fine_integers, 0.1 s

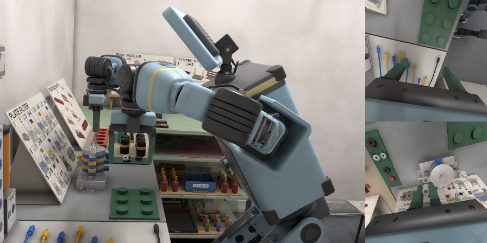R 556 -71 180, 0 0 -100, 0 100 0, 16. L 441 273 186, 0 0 -100, -100 1 0, 88. Base. Camera 467 1206 484, -16 -97 -20, -99 14 9
55604,-7122,17968,14,-31401,66,1584,44051,27299,18598,-22125,22266,22,8848,0,0,0

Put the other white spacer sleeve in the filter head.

55605,-7121,16568,5,-31398,79,870,44049,27292,18564,-22124,22266,26,8848,-3,12,0
